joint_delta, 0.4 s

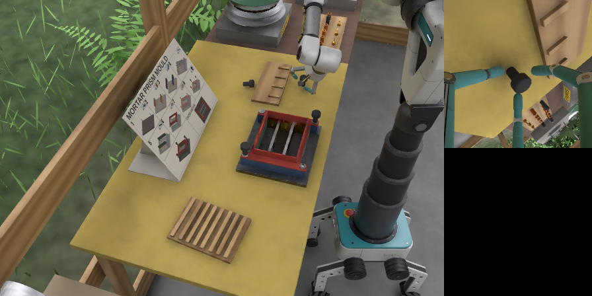R joints 70 57 -107 131 -136 109 -24, 302 -355 32, 14 -60 -79, 19 -76 62, 48, tips 0 -30 200, 26 15 199, -26 15 200. Torso joints 456. Base. Camera 536 1020 1166, 5 -67 -74, -100 -3 -4

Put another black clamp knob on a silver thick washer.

R549709549495646246282501t500500500i500500500m500500500 B500500500
